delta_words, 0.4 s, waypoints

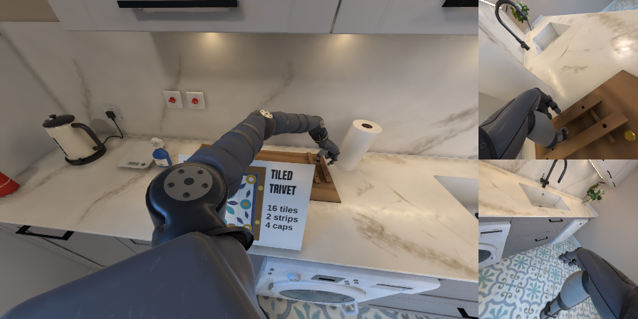R 521 321 -330, 0 100 0, 91 0 41, 96, tips 15 -12 123, 21 106 124, 4 106 125, -13 107 122, -28 104 102. L 415 544 559, 0 100 -1, -99 0 13, 17, tips 15 -24 124, 15 -70 125, 6 -44 74, -10 -40 66, -22 -39 60. Base. Head 66 43. Camera 598, 0 68 73, 100 0 0

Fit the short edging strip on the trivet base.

R left 1 L right 6 down 3 ccw 1t500500500i500500500m500500500r500500500l500500500
